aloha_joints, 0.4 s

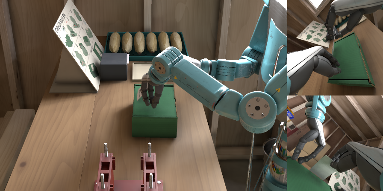R joints 15 3 -53 106 -74 -57 71, 501 -5 164, 85 -3 -53, 53 -2 85, 0, tips 15 44 122, 21 54 124, 5 55 124. L joints 51 25 -43 89 62 -72 -21, 529 88 110, 1 -3 -100, -48 88 -3, 5, tips 15 -37 124, 21 -57 126, 5 -58 126. Torso joints 353. Base. Camera 565 1239 772, -1 -88 -48, -100 1 0
[0.894, 0.438, -0.751, 1.560, 1.082, -1.259, -0.368, 0.06, 0.015, -0.037, 0.124, 0.021, -0.057, 0.126, 0.005, -0.058, 0.126, 0.258, 0.055, -0.917, 1.841, -1.288, -1.000, 1.241, 0.00, 0.015, 0.044, 0.122, 0.021, 0.054, 0.124, 0.005, 0.055, 0.124, 0.353, 0.000, 0.000, 0.000]

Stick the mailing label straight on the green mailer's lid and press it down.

[0.899, 0.426, -0.757, 1.552, 1.079, -1.260, -0.370, 0.06, 0.016, -0.037, 0.124, 0.021, -0.057, 0.126, 0.005, -0.058, 0.126, 0.204, 0.064, -0.950, 1.802, -1.389, -1.023, 1.340, 0.00, 0.016, 0.053, 0.119, 0.020, 0.046, 0.120, 0.005, 0.050, 0.122, 0.353, 0.000, 0.000, 0.000]
